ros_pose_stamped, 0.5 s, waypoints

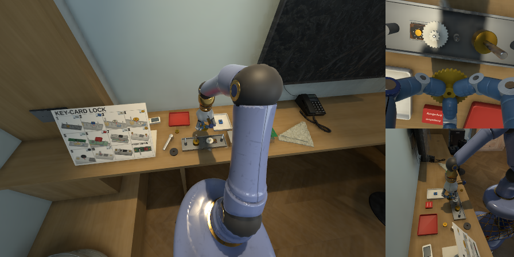R 504 18 94, 1 -1 -100, 38 93 0, 11, tips 0 -14 132, 12 7 132, -11 7 132. Camera 15 142 701, 62 -8 -78, -12 -99 0
pose: {position: {x: 0.5036, y: 0.0176, z: 0.0936}, orientation: {x: 0.191, y: 0.982, z: -0.003, w: 0.005}}
gripper: {position: 0.0111}
thumb: {thumb_x: 0.0000, thumb_y: -0.0141, thumb_z: 0.1317}
index: {index_x: 0.0115, index_y: 0.0067, index_z: 0.1316}
middle: {middle_x: -0.0114, middle_y: 0.0068, middle_z: 0.1318}

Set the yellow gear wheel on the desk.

pose: {position: {x: 0.5717, y: 0.0130, z: 0.0196}, orientation: {x: 0.184, y: 0.983, z: -0.005, w: 0.004}}
gripper: {position: 0.0000}
thumb: {thumb_x: 0.0000, thumb_y: -0.0112, thumb_z: 0.1299}
index: {index_x: 0.0072, index_y: 0.0041, index_z: 0.1289}
middle: {middle_x: -0.0071, middle_y: 0.0042, middle_z: 0.1292}
